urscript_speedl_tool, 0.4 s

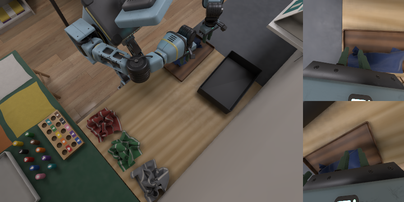R 196 918 572, 11 99 -11, -85 4 -53, 28. L 345 923 730, 10 99 -12, -81 2 -58, 29. Base. Camera 1004, 0 94 33, 100 0 0

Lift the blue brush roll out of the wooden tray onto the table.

speedl(in_tool([-0.031, -0.060, 0.031, 0.02, 0.04, -0.30]), a=5) # right
rq_move(191) # right
speedl(in_tool([0.010, 0.020, 0.026, 0.02, 0.04, -0.34]), a=5) # left
rq_move(188) # left
set_base([0.000, 0.000, 0.000])
